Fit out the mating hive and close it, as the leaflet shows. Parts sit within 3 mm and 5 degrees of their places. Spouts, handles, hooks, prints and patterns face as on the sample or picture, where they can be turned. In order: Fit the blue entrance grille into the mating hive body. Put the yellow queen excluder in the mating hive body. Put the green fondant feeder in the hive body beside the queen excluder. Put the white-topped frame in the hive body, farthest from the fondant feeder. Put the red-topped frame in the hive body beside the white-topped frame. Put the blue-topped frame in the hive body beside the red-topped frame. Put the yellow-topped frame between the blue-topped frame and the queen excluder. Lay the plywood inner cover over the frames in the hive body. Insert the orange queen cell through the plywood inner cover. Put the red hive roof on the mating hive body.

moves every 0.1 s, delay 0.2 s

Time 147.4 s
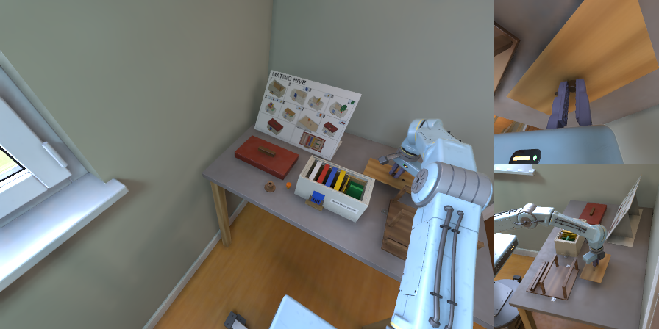C545 R641648387501600501453499588011e601584317

R480467494500470500500
R481476494500469500500
R477479493500468500500
R470476492500467500500
R466475490500467500500
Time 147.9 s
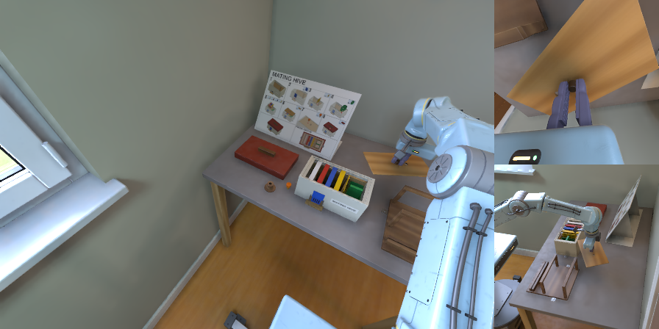C545 R631630384500600501413500549011e597569311

R463475489499467500500
R464474488500468500500
R463473489500468501500
R464473489500468500500
R463474489500467500500e490480482
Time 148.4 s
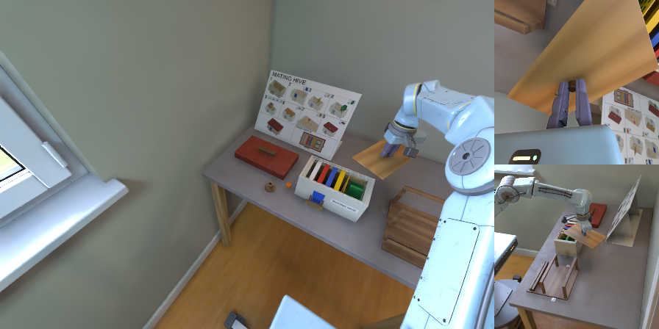C545 R612616378500600501401500489011e589552302

R463474488500467500500e490481482
R465475489500468500500
R467479491500468500500
R472485491499468500500
R476493492499467500500
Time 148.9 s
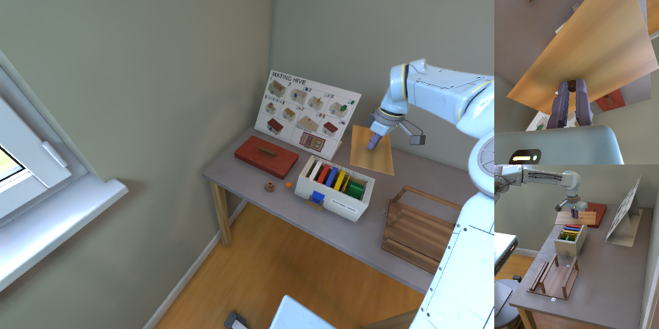C545 R592602372501600501426501433011e583541292

R479501494500467500500
R482513495501468501500
R486525496500468501500
R492536498500467500500
R497541499500468500500
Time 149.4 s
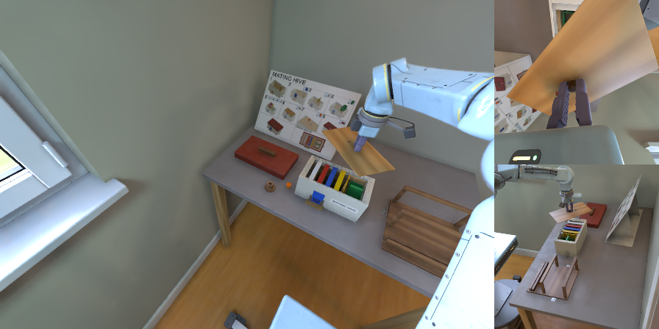C545 R580604368500600500479500402011e580537288

R499544499501468500500
R500543500501470500500
R500535500500476500500
R500525500500483500500
R500515500501491500500
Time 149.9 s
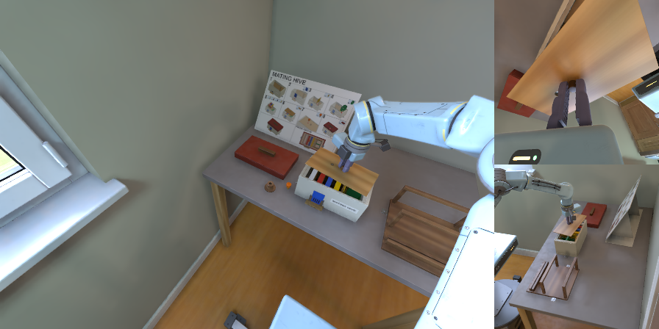C545 R579626368501600501537500407011e586542292

R501508500
R500503500
hold
hold
hold
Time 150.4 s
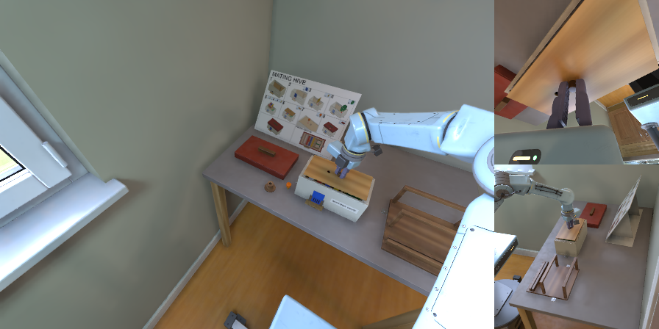C545 R579632368501600501547501412011e589545295

hold
R500501500
R501503500
R501504500499500501500
R501504500
R500504501500500500500
R500504500
R500504500
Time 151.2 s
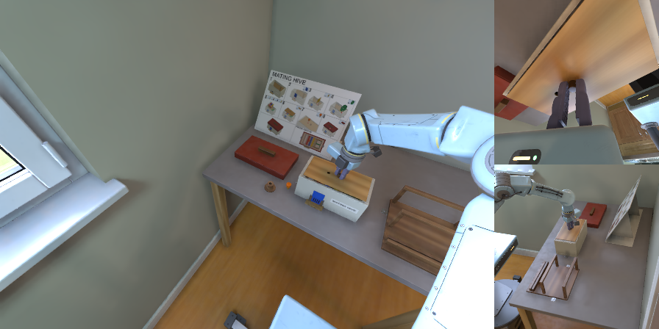C545 R579633368500600500547500412011e590546295

R500503499
R500502500500500500513
R500501500
R500501500
hold
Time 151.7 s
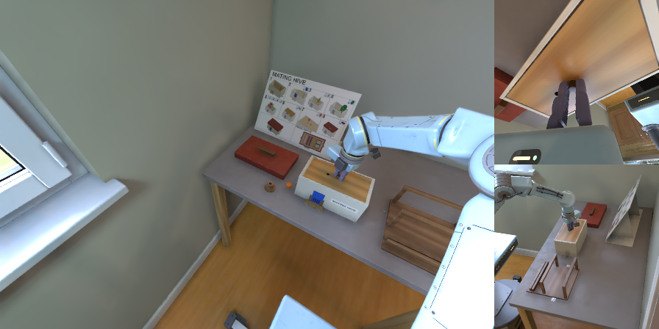C545 R579635368500600501547500412012e590547296

hold
hold
R500491499
R499481499500501499508
R489477501501503495500
R476479503502504492500
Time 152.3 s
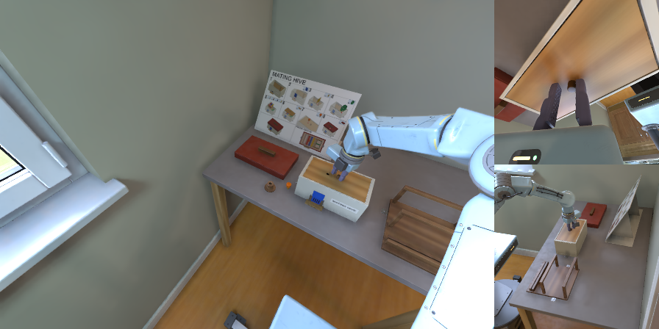C545 R579634368500600501547500412024e590546295

R461487505503505491500
R452496506503506491500
R448501507503506490500
R448502507503506490500
R452510507504507490500
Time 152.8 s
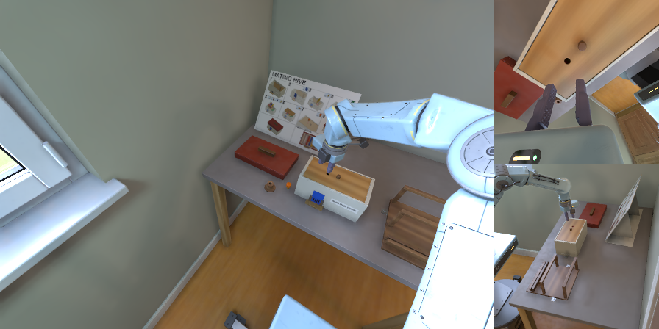C545 R564626369513599504539499408032e575541296

R460520506504507490500
R475533503504506490500e474516520
R491540501504505491500e484518519
R499537501503504494500e489516516
R500526500502502496500
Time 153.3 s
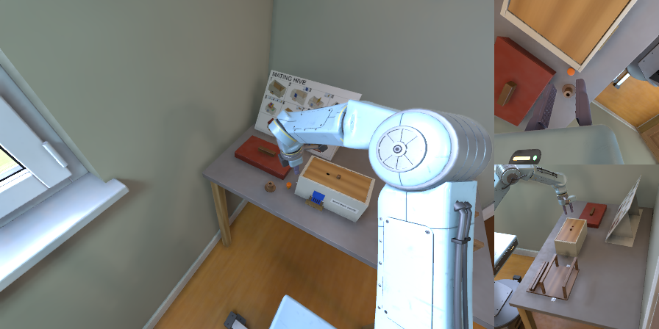C545 R541634372532594508527499404032e556546304

R501514500502502497500
R500508500
hold
hold
hold
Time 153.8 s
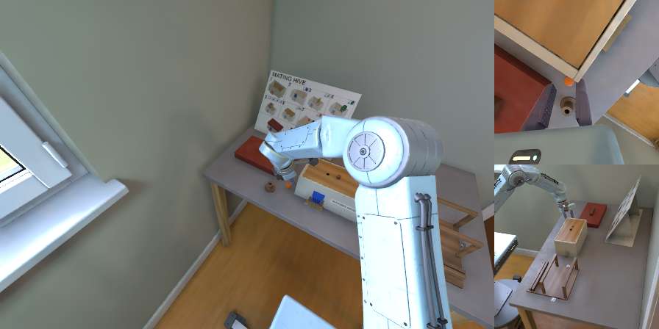C545 R541647373540591510522501403032e552552310

hold
hold
R500509503
R499517505
R499519505
R499513504
